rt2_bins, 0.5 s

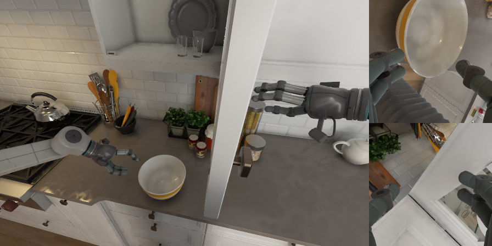R 480 -106 1441, 49 81 -32, -47 56 68, 71, tips 0 -47 146, 12 41 147, -12 41 147. L 455 328 1112, 31 -60 -74, 31 -67 67, 61, tips 0 40 146, 12 -39 147, -12 -39 147. Camera 81 20 1642, 79 17 -59, 21 -98 0

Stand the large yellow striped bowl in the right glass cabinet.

0 135 144 130 128 126 129 141 128 132 128 128 122 128 128 122 128 132 124 109 119 129 129 130 128 128 128 128 128 128 128 128 128
